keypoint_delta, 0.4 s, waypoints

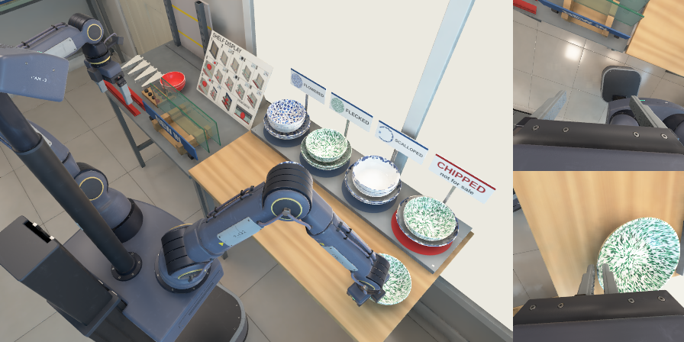R 261 1026 366, 14 98 11, 79 -18 58, 13. L -491 701 905, 0 100 0, 83 0 -56, 110. Base. Camera 1084, -4 78 63, 100 5 0

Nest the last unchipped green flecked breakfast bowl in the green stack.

R500500500510497507490502492 L500500500500500500500500500 B500500500
